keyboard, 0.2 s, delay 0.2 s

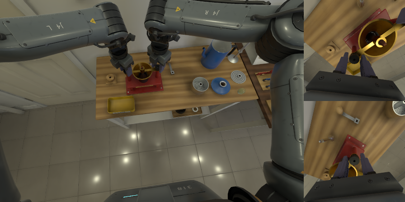R 31 519 353, 0 100 0, 75 0 -66, 37. L -128 518 331, 0 100 0, 75 0 -66, 37. Base. Camera 1490, 0 95 31, 100 0 0

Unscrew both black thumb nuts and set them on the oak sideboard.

R> e23 L> e23
